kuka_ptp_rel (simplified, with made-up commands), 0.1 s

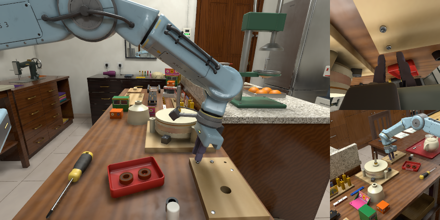R joints 28 72 8 52 -31 84 -16, 642 -266 51, -22 13 -97, -50 -86 0, 22. Torso joints 582. Base. Camera 323 -576 312, 53 79 -31, 84 -55 2

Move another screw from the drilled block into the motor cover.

PTP_REL {A1 -0.02, A2 0.47, A3 -0.02, A4 -0.25, A5 0.08, A6 -0.26, A7 0.08}
